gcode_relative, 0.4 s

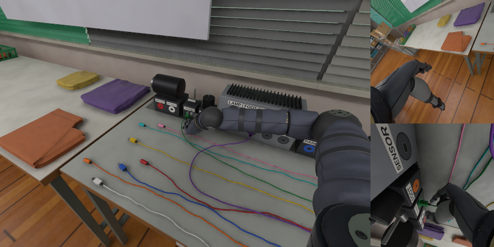R 653 -342 864, 99 -4 -9, -9 1 -100, 13, tips 15 27 125, 15 66 125, 6 44 74, -10 40 66, -21 39 60. L 389 478 1224, 0 0 -100, -100 0 0, 96, tips 15 12 123, 21 -106 124, 4 -106 125, -13 -107 122, -28 -104 102. Base. Head -28 38. Camera 126 -41 1306, 69 -37 -62, -47 -88 0

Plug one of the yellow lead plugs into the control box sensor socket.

T1 G91 G1 X-5.4 Y27.6 Z22.3 A-12.5 B3.0 C9.5 S13.3
